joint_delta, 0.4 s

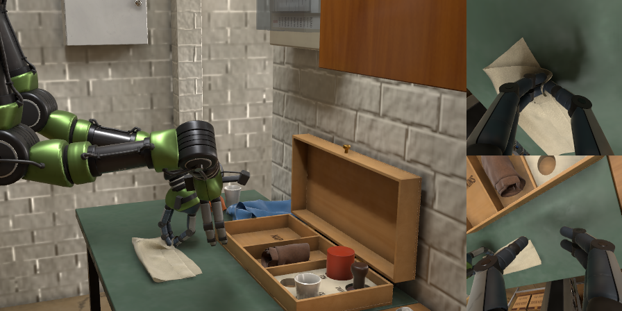R joints 20 -1 99 51 -87 91, 512 -256 148, 22 13 -97, -34 -92 -20, 51, tips 0 -35 145, 12 33 147, -12 33 147. L joints -22 11 68 9 -55 160, 498 47 19, -20 14 -97, 76 -60 -24, 0, tips 0 6 146, 12 -5 147, -12 -6 147. Torso joints 773. Base. Camera 109 -1396 586, 35 91 -23, 93 -36 0

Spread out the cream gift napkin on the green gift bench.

R508496504519501507490t500508499i500493499m500494499 L514470561512491484500t500475484i500522489m500522489 B500500500
